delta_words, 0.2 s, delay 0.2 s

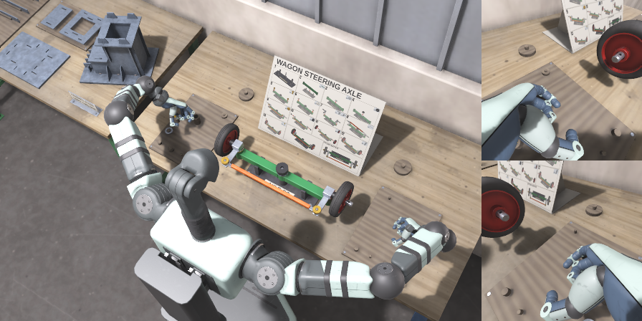R 290 1671 684, -73 67 -7, 23 34 91, 27, tips 13 12 90, 13 66 91, 5 37 63, -9 34 56. L -398 1666 1148, 19 66 -73, -76 -37 -53, 26, tips 13 -13 90, 13 -66 92, 5 -37 63, -8 -34 56. Base. Camera 1743, -10 86 51, 99 11 0

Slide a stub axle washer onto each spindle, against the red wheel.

R right 15 down 6 near 15 tipaway 7 ccw 13 tipright 12 close 1t500500500i500500500m500500500r500499499 L left 20 down 6 away 8 tipaway 13 cw 12 tipright 2t500500500i500500500m500500499r500501499 B500500500
